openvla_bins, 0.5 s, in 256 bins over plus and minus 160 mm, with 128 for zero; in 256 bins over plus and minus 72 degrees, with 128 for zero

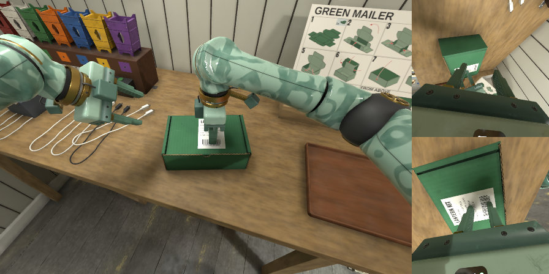R 18 -6 499, 0 65 76, 1 76 -65, 30. L -169 -71 436, 52 14 84, -1 -99 17, 60. Base. Head 0 49. Camera 467, 0 -66 -75

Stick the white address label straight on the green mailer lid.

161 96 94 127 126 134 162 128 128 128 128 128 128 138 128 128 128 128 128
